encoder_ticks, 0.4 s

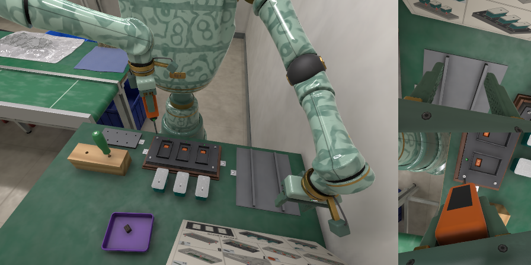R joints 99 24 -117 132 -126 81 -23, 276 -81 229, 1 1 -100, 94 33 1, 42. L joints 56 28 -42 50 83 -108 35, 563 348 141, -1 0 -100, -14 -99 0, 60. Torso joints 451. Base. Camera 736 70 636, -64 3 -76, -2 100 5
3171,2316,721,3545,612,2964,1790,42,2683,2366,1567,2618,2992,819,2451,60,451,0,0,2048

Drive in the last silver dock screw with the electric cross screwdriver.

3137,2307,693,3525,572,2947,1803,32,2683,2366,1567,2618,2993,819,2451,60,451,0,0,2048
